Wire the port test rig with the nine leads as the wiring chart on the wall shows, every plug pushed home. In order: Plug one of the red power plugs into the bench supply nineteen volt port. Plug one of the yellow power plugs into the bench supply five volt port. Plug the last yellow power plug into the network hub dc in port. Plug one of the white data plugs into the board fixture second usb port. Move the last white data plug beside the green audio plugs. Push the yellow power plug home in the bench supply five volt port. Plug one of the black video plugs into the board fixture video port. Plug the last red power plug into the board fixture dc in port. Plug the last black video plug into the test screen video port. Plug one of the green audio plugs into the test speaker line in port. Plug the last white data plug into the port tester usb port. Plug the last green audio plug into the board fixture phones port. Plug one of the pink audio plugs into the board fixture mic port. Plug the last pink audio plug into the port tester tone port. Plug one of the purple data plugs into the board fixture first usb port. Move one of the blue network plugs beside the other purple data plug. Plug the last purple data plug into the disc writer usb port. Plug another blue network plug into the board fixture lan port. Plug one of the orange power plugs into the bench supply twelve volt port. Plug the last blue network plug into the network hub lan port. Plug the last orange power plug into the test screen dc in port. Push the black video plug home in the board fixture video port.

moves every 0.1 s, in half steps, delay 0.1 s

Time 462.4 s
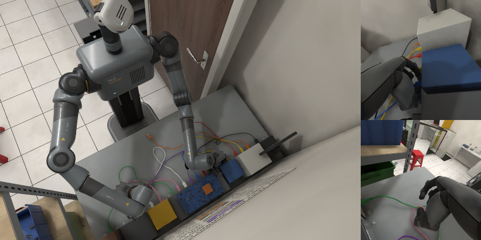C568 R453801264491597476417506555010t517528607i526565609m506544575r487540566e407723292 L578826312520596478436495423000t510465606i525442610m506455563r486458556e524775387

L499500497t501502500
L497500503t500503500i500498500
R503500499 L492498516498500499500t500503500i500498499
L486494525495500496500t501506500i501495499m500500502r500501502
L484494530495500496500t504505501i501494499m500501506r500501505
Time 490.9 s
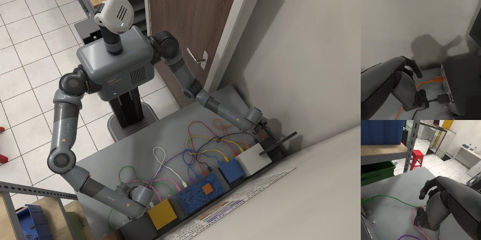C568 R453802264491597476417506555010t517528607i526565609m506544575r487540566e408723292 L635817360507592462433477429016t518477608i526431609m506456575r487460566e536777403

L453452493507498494500
L446450490505500493500e475520514
L439452487505500493500e479518522
L434452487507498492500e482516523
L435456486507498494500e488512521
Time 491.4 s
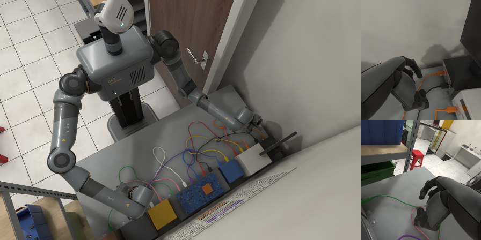C568 R453802264491597477417506555010t517528607i526565609m506544575r487540566e408723292 L621803358514593467433485428017t518477608i526431609m506456575r487460566e530782406

L439464485506500496500e487510512
L449470489506500496500
L459478490504500495500
L477488493
L493496497
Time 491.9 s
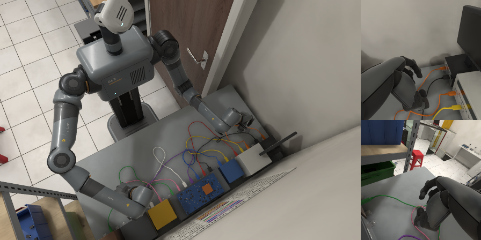C568 R453802264491597477417506555010t517528607i526565609m506544575r487540566e408723292 L607794355520594472433492427017t518477608i526431609m506456575r487460566e525785409

hold
hold
hold
L484506485499500502500t500497500i500503500
L467512470499498504500t500495500i500505500
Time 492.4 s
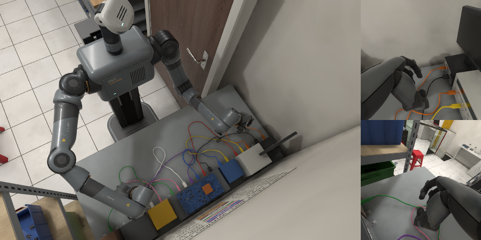C568 R453802264491597476417506555010t517528607i526565609m506544575r487540566e408723292 L607794355519594472433492427016t518477608i526431609m506456575r487460567e525785409

L454516459499498504500
L445520453500498504500i500504500
L437524446498498506500
L432526437497498507500t500499500e470498473
L427526433497498507500t500498498i500504498m500500499r500500499e471496470
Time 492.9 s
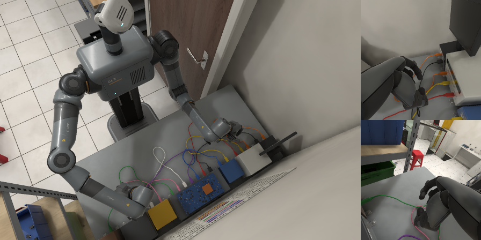C568 R453802264491597476417506555010t517528607i526565609m506544575r487540566e408723292 L592800342516594470435487425008t518472608i525437609m506456575r487460567e518785403

L427526433497498507500t500501500i500501500m500500499r500500501e471496470
L427532433497498507500t500499499i500503499r500499500e483494478
L431534435497498507500t499500501i500498501m500500501r500500501e498492484
L439538442498498506500m500500501e503492486
L447542448498500506500e509492487
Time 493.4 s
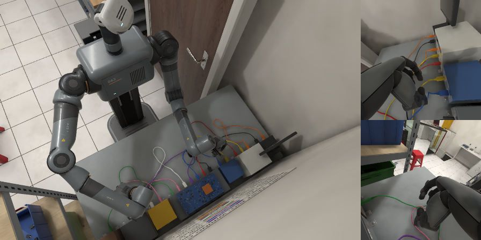C568 R453802264491597476417506555010t517528607i526565609m506544575r487540566e408723292 L573807325511594469437482424006t518471607i525439608m506456574r487459567e513784396

L456538453498500506500e505490482
L462534460e503490482
L466528465499500504500e506492485
L475524475499498504500e503494486
L486512486
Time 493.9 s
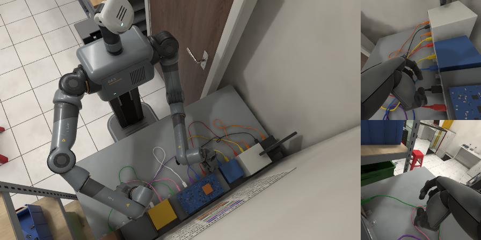C568 R453802264491597476417506555010t517528607i526565609m506544575r487540566e408723292 L560818312508595468439479424007t517470608i525437609m506456575r487460567e514781392

L495504496
hold
hold
hold
L503512497t501498500i500502500
L507524494t501496498i500504498m500500499r500500499
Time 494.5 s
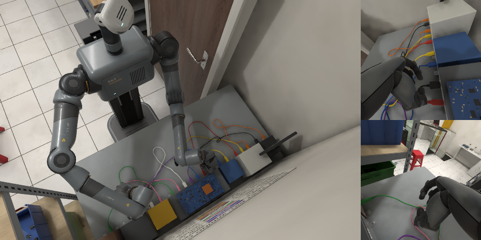C568 R453802264491597476417506555010t517528607i526565609m506544575r487540566e408723292 L559819310507594468439478424007t517470608i525437609m506456575r487460567e514781391

L507530492t500498500i500502500
L505528493t501496498i500504498
L503522497t500501500i500499501
L501516498t500498499i500503499
L500508500t499502501i500498501m500500501
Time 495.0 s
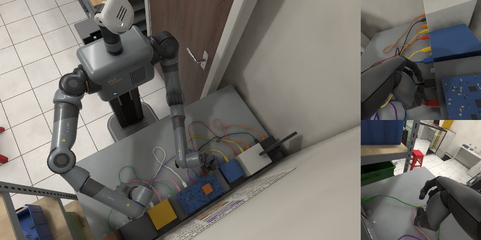C568 R453802264491597476417506555010t517528607i526565609m506544575r487540566e408723292 L561827309507594468439479424002t518467607i525441608m506456574r487460566e514780389

hold
hold
Lt500495501i500504501
L500502500
Li500505500
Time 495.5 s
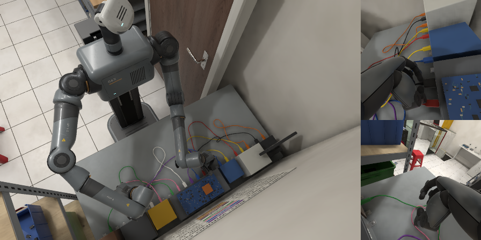C568 R453802264491597476417506555010t517528607i526565609m506544575r487540566e408723292 L561827309507594468439478424001t517466608i525441609m506456575r487460566e514780389

Lt501496500i500505500
Lt500499500i499505500
Lt501499499i500503499
Lt502491495i500509494m500500497r500500498
Lt503484491i499514490r500500497
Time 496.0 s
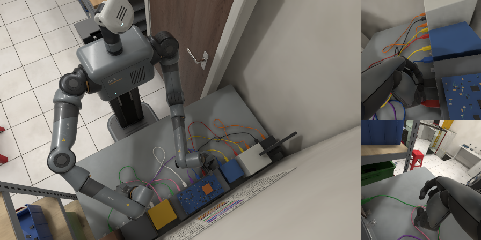C568 R453802264491597476417506555010t517528607i526565609m506544575r487540566e408723292 L561828309507594468439478424000t517463608i525446609m506456575r487460566e514780389

Lt503482490i499516489m500500497
Li499516489m500500497r500500497
Lt503483490m500500497r500500497
Li499516489m500500497
L501498496t504482490m500500497r500500497
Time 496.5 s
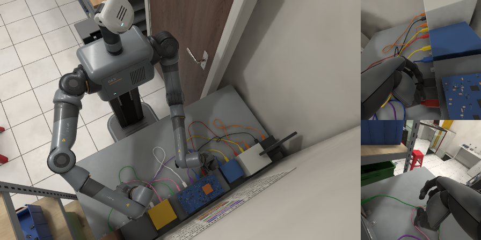C568 R453802264491597476417506555010t517528607i526565609m506544575r487540566e408723292 L561828309507594468439478424000t517461607i524447608m506456570r487460561e514780389

L502498494i499517488m500500497
L504498491t504482489m500500497r500499497
L505498487m500500497
L506498483m500500497
L505498481t504482490m500499498r500499499
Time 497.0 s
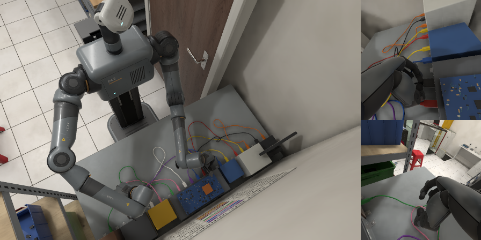C568 R453801264491597476417506555010t517528607i526565609m506544575r487540566e408723292 L561827308507594468440479423000t516461606i525447608m506456565r487459558e514779388

L505496481500502500500
R500502496 Lm500499499r500499499
L505498482
hold
hold
